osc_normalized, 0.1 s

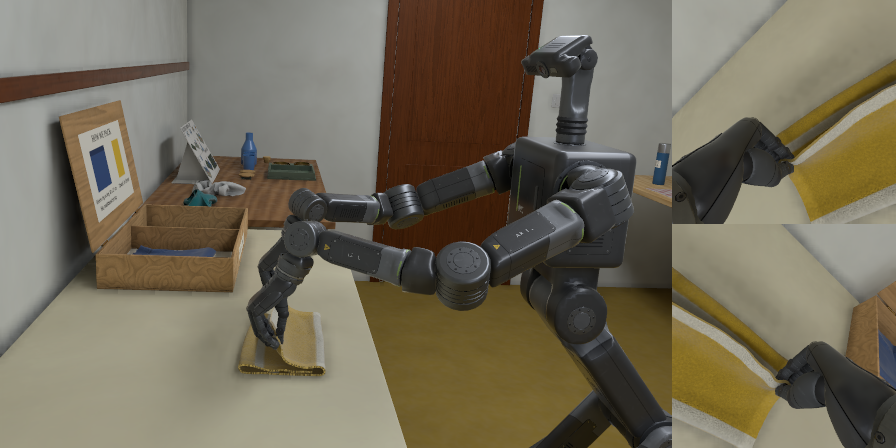R 623 -68 890, -24 0 -97, 97 0 -24, 0, tips 13 42 124, 22 53 126, 3 50 126, -13 47 122, -28 49 109. L 632 186 890, -24 0 -97, -97 0 24, 0, tips 14 -40 125, 22 -51 126, 3 -47 126, -13 -47 122, -27 -49 109. Base. Camera 622 1458 1447, -8 -97 -24, -100 7 5

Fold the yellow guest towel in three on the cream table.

[0.028, -0.002, -0.038, 0.000, 0.028, 0.000, 1.00, 0.000, 0.000, 0.000, 0.000, 0.000, 0.000, 0.000, 0.000, 0.000, 0.000, 0.000, 0.000, 0.000, 0.000, 0.000, 0.027, -0.003, -0.038, -0.005, 0.028, 0.000, 1.00, 0.000, 0.000, 0.000, 0.000, 0.000, 0.000, 0.000, 0.000, 0.000, 0.000, 0.000, 0.000, 0.000, 0.000, 0.000, 0.000, 0.000, 0.000]
